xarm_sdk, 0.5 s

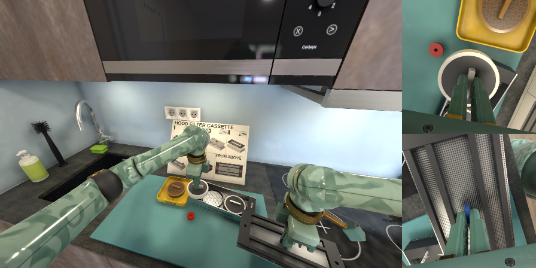R 390 -159 113, -1 -2 -100, -99 16 1, 5. L 514 131 120, -1 -1 -100, 100 1 -1, 7. Base. Camera 141 22 537, 87 22 -45, 24 -97 0
right.set_servo_cartesian([390.5, -159.3, 113.4, 179.7, -1.1, -99.4])
right.set_gripper_position(39)
left.set_servo_cartesian([514.2, 130.7, 120.0, -179.6, 0.3, 90.8])
left.set_gripper_position(54)
base.move(0.0, 0.0, 0.0)

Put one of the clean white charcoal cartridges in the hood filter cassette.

right.set_servo_cartesian([390.2, -159.2, 114.3, 179.7, -1.1, -99.4])
right.set_gripper_position(2)
left.set_servo_cartesian([543.5, 73.1, 99.3, -180.0, 0.6, 81.2])
left.set_gripper_position(0)
base.move(0.2, -0.2, 0.0)
